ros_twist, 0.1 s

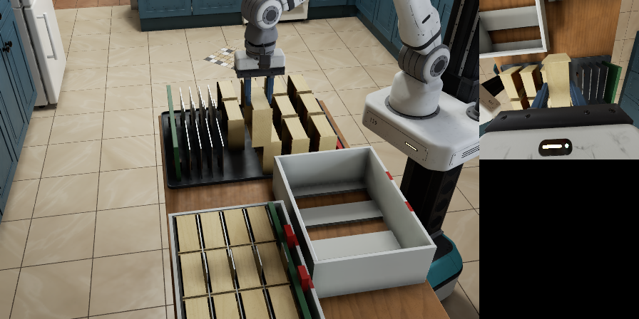R 627 -15 248, 1 -1 -100, 93 -38 1, 39. Base. Camera 1212 848 876, -41 -67 -62, -85 53 0

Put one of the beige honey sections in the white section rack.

twist: {linear: {x: -0.035, y: 0.234, z: -0.009}, angular: {x: 0.00, y: 0.00, z: 0.00}}
gripper: {position: 0.033}
cmd_vel: {linear: {x: 0.000, y: 0.000}, angular: {z: 0.00}}
